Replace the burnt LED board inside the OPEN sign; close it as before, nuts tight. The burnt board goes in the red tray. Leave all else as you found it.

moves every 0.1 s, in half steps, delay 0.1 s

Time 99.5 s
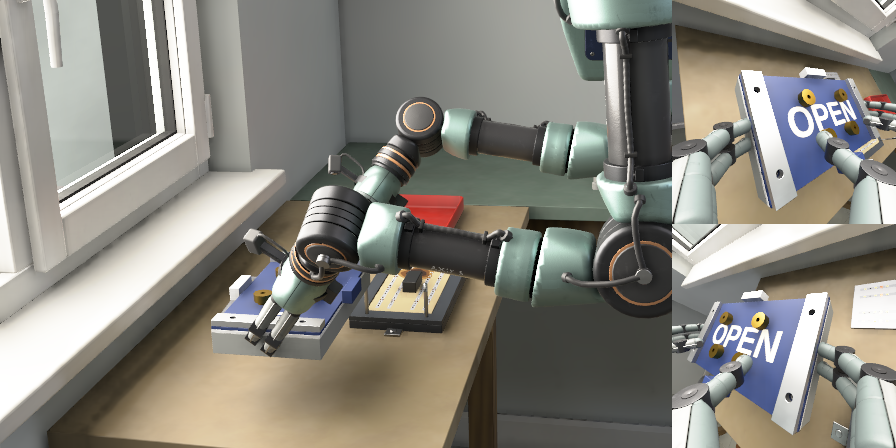C517 R490625620439567458490546588069t500456646i512543646m488543646e602590622 L475625570470568567555454570069t500544646i512458646m488458646e569590507

R438516485 L450516529m500529496
R445530483 L457530527507506498500
R465544479m500473496 L476542526
R483550477m500474496 L493550525509504499500
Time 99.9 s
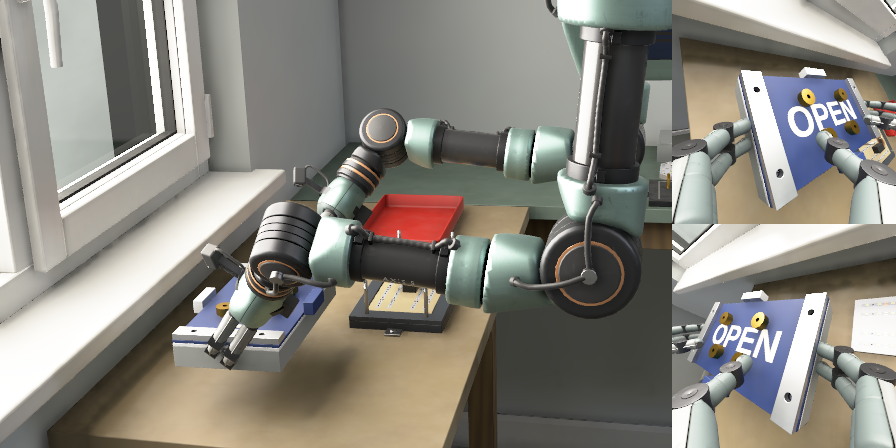C517 R478631621439567458491547588068t500456646i512542647m488542647e590590624 L463631571471568567555454570069t500544646i512458646m488458646e557590510

R493550477 L505550523
R495546477i500471495m500475496 L509546524m500528496
R495534477 L507534523
R495522479 L504520525i500524498
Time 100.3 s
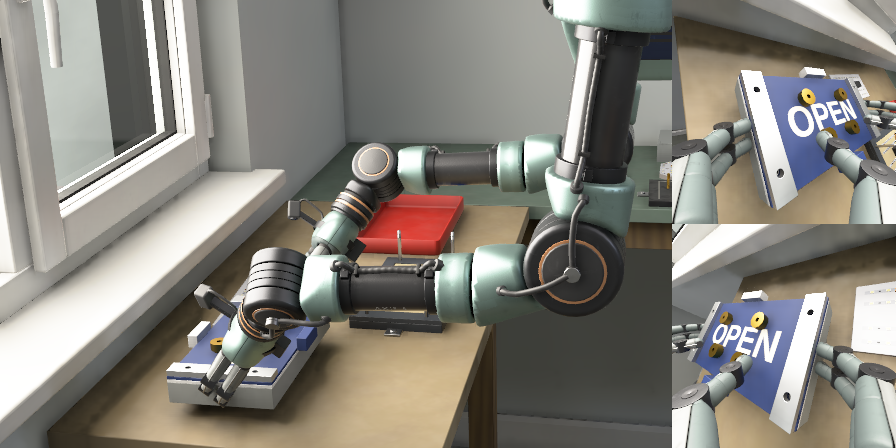C517 R476643622439567458490547588068t500456646i512541647m488541647e587590625 L462643571471568568555454570069t500544646i512458646m488458646e555590511

R494514485i500472496m500476497 L502512518
R496508492i500473496m500477497 L499506508
R497504503i500475496m500479497 L496504499m500525497
R499504510i500479496m500483497 L494504492i500518498
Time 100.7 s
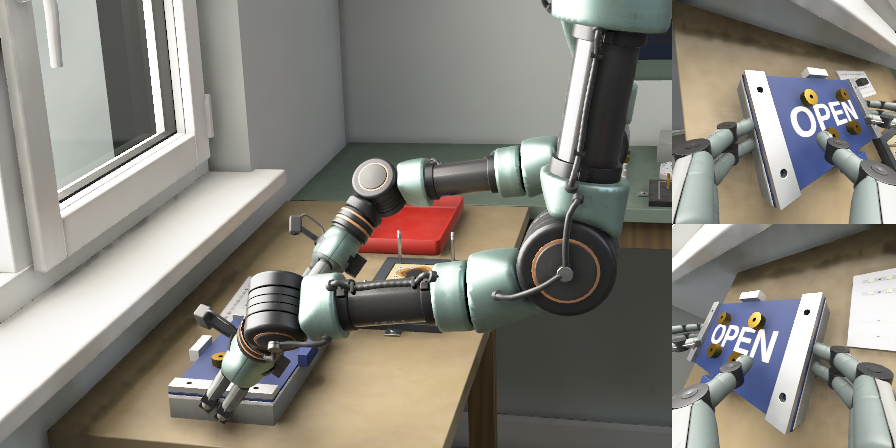C517 R476648623439567457490547588063t500456646i512536647m488536646e586590627 L461648570471567568555454569065t500544646i512462647m488463646e553590510

R499502515i500485497m500489498 L491502489i500513498m500516497
R501498515i500491498m500495499 L492498487i500506499m500510498
R503478510i500498500m500502501 L498478493i500499500m500502499
R505456504i500505501m500511502 L503456497i500491501m500496501
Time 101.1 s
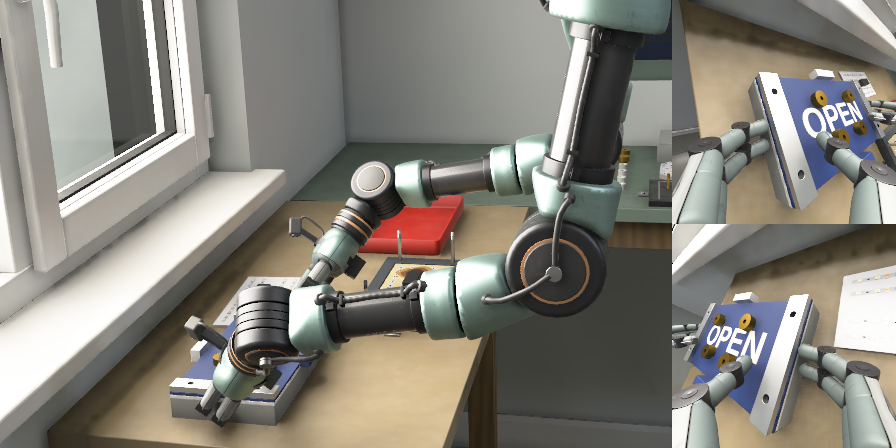C517 R476650626439565455489549586049t500456646i512522645m488523644e585590631 L459649567472566570556452568050t500544646i512477645m488478645e550589508

R507430498498500499500i500511502m500517502 L508430501501500498500i500484501m500491501
R508412494499500497500i500517502m500516501 L509412503i500484501m500485502
R506406496i500516501 L509408503501500498500i500488500m500484501
R504416495i500512501m500506500 L508416503501500498500i500493500m500486501
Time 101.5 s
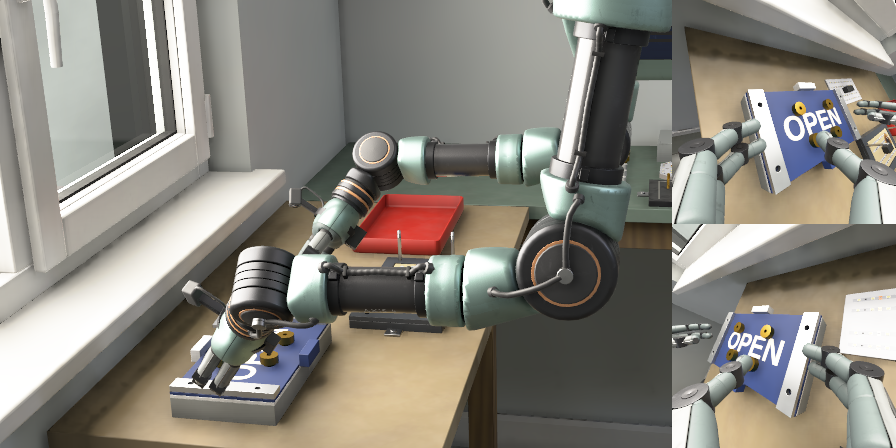C517 R477633626440566454489550586063t500456646i512533647m488539647e589590631 L460633567473566570555451567062t500544646i512462647m488468646e553590505

R503450497i500507500 L506450502
hold
hold
hold
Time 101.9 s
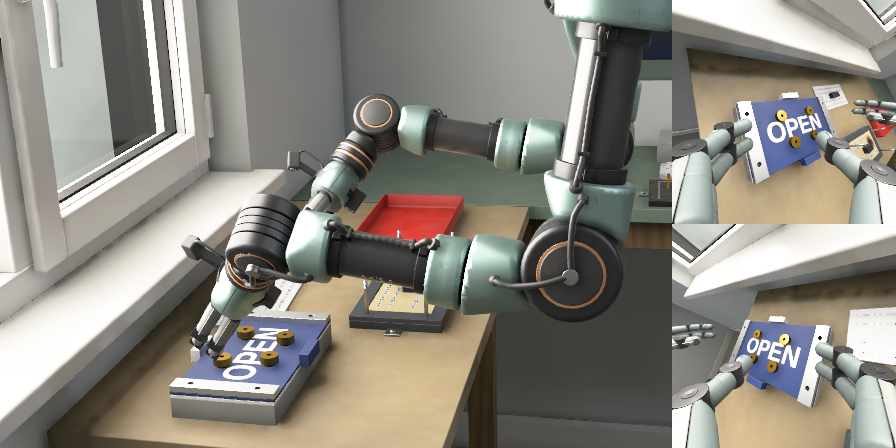C517 R477624625440566454489550586069t500456646i512542647m488543647e589590630 L461624568473566570555450568069t500544646i512458646m488458647e553590504

hold
L503496499
R513498506509494499500t500505500i500495500m500495500 L502496494
R527498520522486499500 L499496489
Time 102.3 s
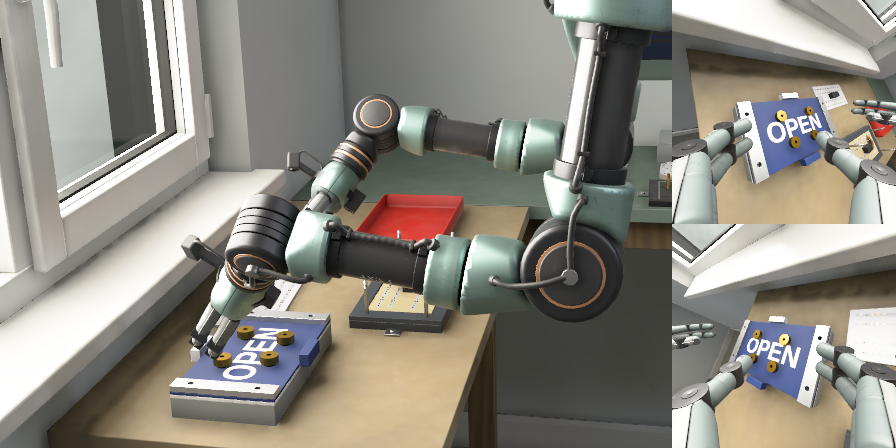C517 R477624626440566454489550586069t500456646i512543647m488543647e589590631 L461624568473566570555450567070t500544646i512457646m488457647e553590504

R549498536540472499500i500495500m500495500 L499496489
R569498551558456497500t500505500i500495500m500495500 L502496494501502498500
R583500565568444492500t500505500i500495500m500495500
R590506571570438488500t500508498i500494499m500494499 L502498501500500500500
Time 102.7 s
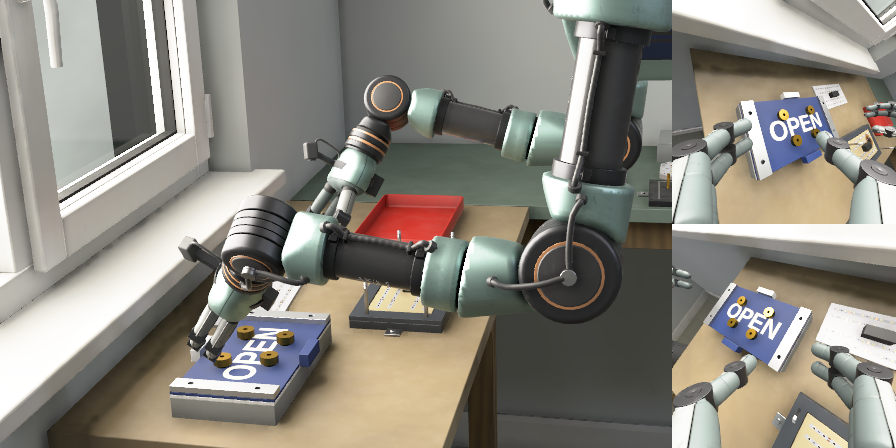C517 R489625635452581466466518592058t500462646i512537647m488537647e592590634 L460624566474566571555450567070t500544646i512457646m488457647e552589502

R588510569565434484500t500502500i500497500m500497500
R588514569562430479500t500508498i500494499m500494499
R587520568555430475500t500499500i500500501m500500501
R582522562548432470500i500501500m500501500
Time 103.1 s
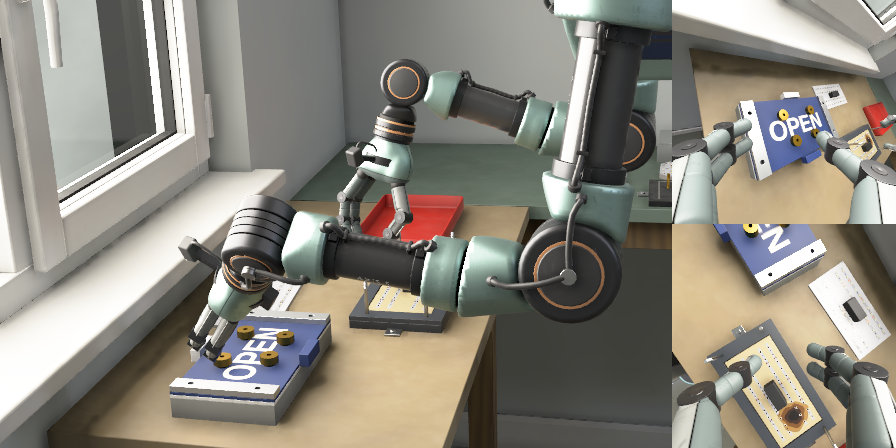C517 R509628651475596491425487565046t500469645i512532646m488532646e598590637 L460624566474566571555450567070t500544646i512457646m488457647e552589502

R569520551539444473500t500496501
R549514536526460479500
R530508523516474484500
R512502508
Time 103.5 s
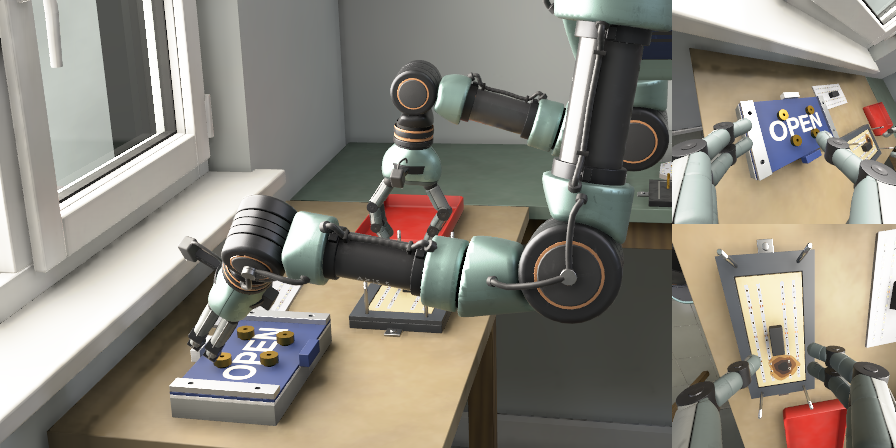C517 R523632661493599510405490529051t500466645i512533646m488533646e603590638 L460624566474566571555450567070t500544646i512457646m488457647e552589502

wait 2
L503498499
hold
R500498500
hold
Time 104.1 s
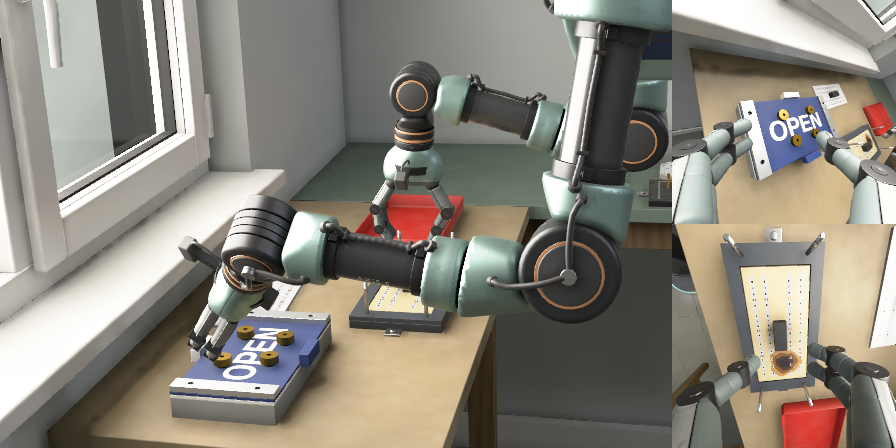C517 R523632661494599511404492527051t500465646i512533646m488533646e602590637 L460624566474566571555450567070t500544646i512457646m488457647e552589502

hold
hold
R503516499499502502500t500505500i500495500m500495500
R503532499499504502500
R503548499t500505500
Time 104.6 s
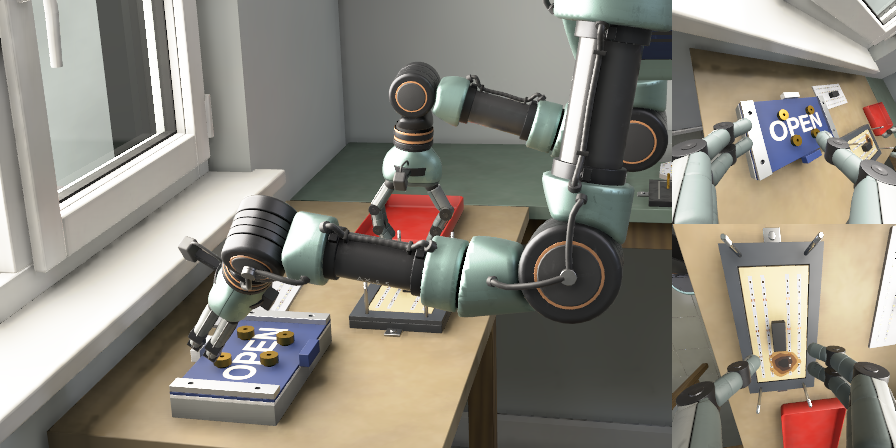C517 R523634661494599511404491527050t500466646i512533646m488533646e603590637 L460624566474566571555450567070t500544646i512457646m488457647e552589502

R503556499500502500500t500505500i500495500m500495500
R503554499500502500500t500505500i500495500m500495500
R501544498t500505500i500495500m500495500
R503528499t500505500i500495500m500495500
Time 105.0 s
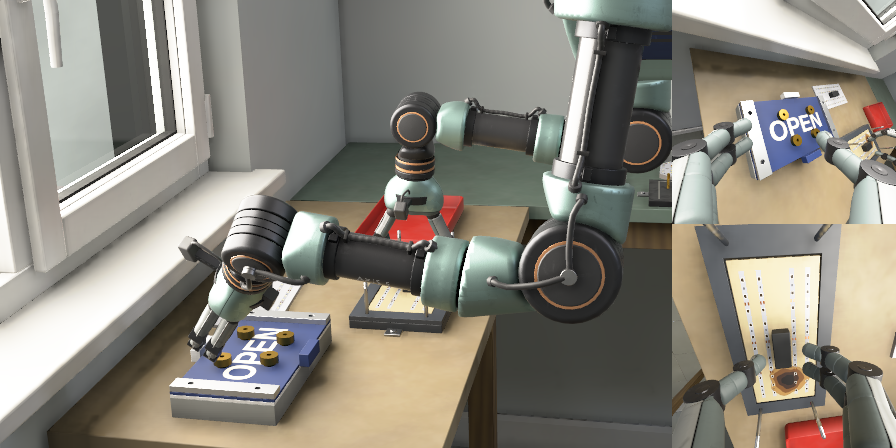C517 R523645661495599511405492529037t500472646i512527646m488527646e603590635 L460624566474566571555450567070t500544646i512457646m488457647e552589502

R503516499t500505500i500495500m500495500
Rt500505500i500495500m500495500
R502500501502498501500t500505500i500495500m500495500
Rt500505500i500495500m500495500
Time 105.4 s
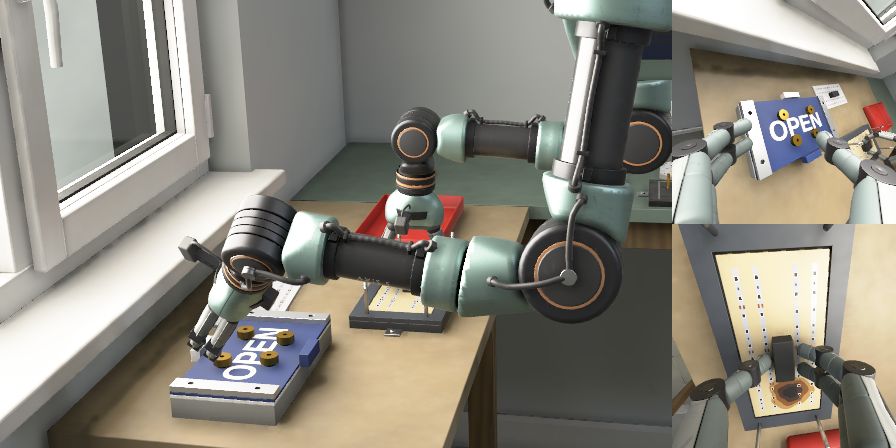C517 R523650661494599511405491529026t500478646i512521646m488521646e603590634 L460624566474566571555450567070t500544646i512457646m488457647e552589502

R502500501500496500500t500505500i500495500m500495500
Rt500501500i500495500m500495500
R502500501500496500500t500505498i500497499m500497499
Rt500515494i500489496m500490496
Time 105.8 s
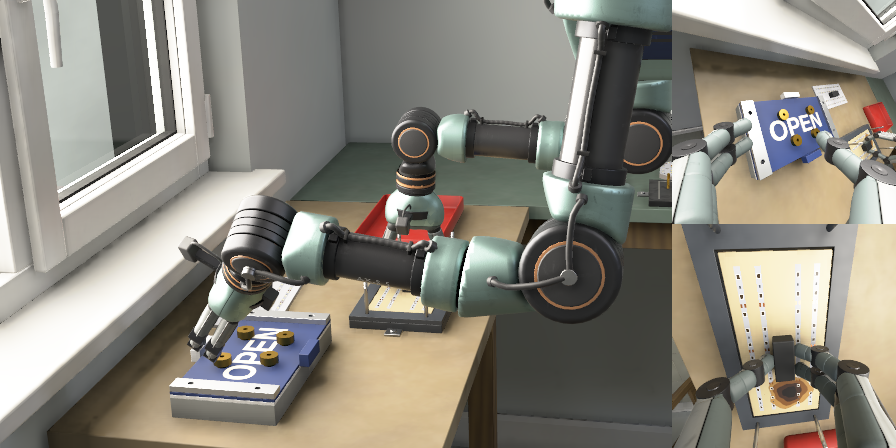C517 R523650661494599511404491527019t500481646i512518647m488518647e603590634 L460624566474566571555450567070t500544646i512457646m488457647e552589502

R503498499500498500500t500524488i500483492m500483492
R503492499500500500500t500526487i500480492m500481492
R502484501500502500500t500526487i500480491m500481492
R502468501
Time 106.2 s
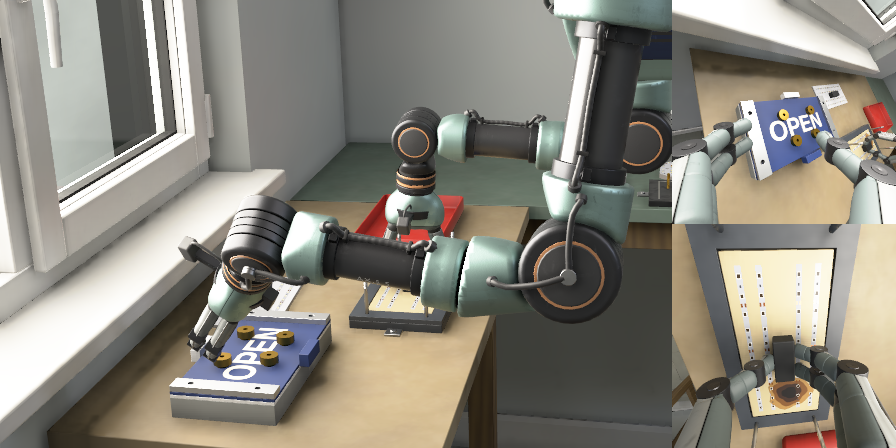C517 R523649661494599511404492526016t500483645i512516646m488516646e604590634 L460624566474566571555450567070t500544646i512457646m488457647e552589502

R500452500
R501440498
R501436498
R501440498
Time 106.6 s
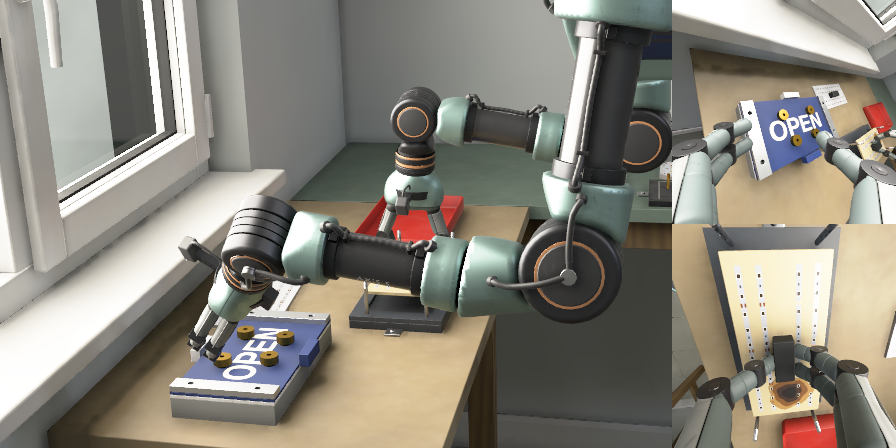C517 R523640661494599511404491526016t500484645i512516646m488516646e603590635 L460624566474566571555450567070t500544646i512457646m488457647e552589502

R502454501
R502474501
R502490507
R503496539
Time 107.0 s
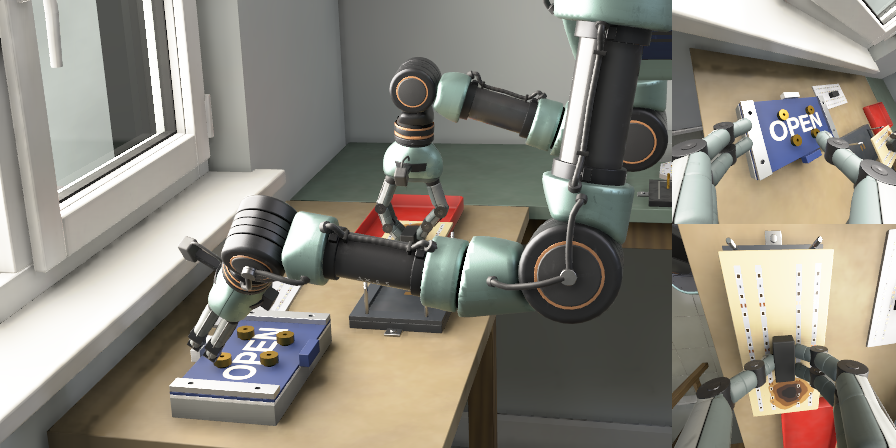C517 R523631661494599511404491526016t500484645i512516646m488516646e602590637 L460624566474566571555450567070t500544646i512457646m488457647e552589502

R505498578
R508500606
R509500622
R509498626
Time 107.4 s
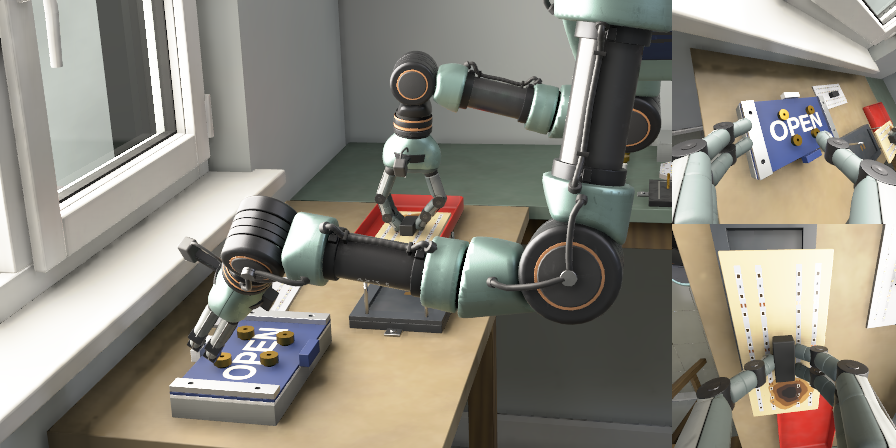C517 R524631676495599511404492526016t500484645i512516646m488516646e605585656 L460624566474566571555450567070t500544646i512457646m488457647e552589502

R509496622
R509496622
R509496626
R509496622
